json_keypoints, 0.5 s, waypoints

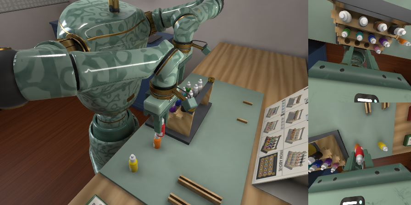R 449 -211 965, 0 0 -100, 0 -100 0, 24. L 390 22 988, 0 -1 -100, 1 -100 1, 36. Base. Camera 621 -536 1347, -40 67 -63, 85 53 2
{"right": {"points": [449.0, -210.4, 1084.6, 449.3, -188.6, 964.6, 449.2, -232.7, 964.7]}, "left": {"points": [390.0, 23.2, 1108.2, 390.4, -6.1, 988.5, 390.1, 50.0, 987.9]}, "base": [0.0, 0.0, 0.000]}

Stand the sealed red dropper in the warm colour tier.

{"right": {"points": [408.6, -59.5, 1128.3, 408.6, -40.8, 1008.2, 408.6, -79.3, 1008.3]}, "left": {"points": [419.6, 191.9, 1122.9, 419.4, 163.5, 1002.9, 419.0, 219.6, 1002.8]}, "base": [0.1, 0.0, 0.000]}
